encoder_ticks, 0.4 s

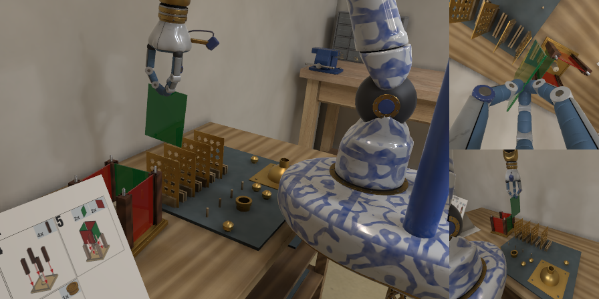R joints -13 15 6 99 -4 60 -75, 499 135 311, 11 0 -99, -9 100 0, 0, tips 0 -9 146, 5 4 146, -5 4 146. Torso joints 577. Base. Camera -58 820 542, 46 -80 -39, -85 -52 6
1897,2222,2113,3178,2006,2726,1200,0,0,-9,146,5,4,146,-5,4,146,577,0,0,2048

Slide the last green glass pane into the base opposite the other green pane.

1753,2267,2118,3124,1975,2709,1337,26,0,14,132,-20,-12,123,22,-13,123,577,0,0,2048
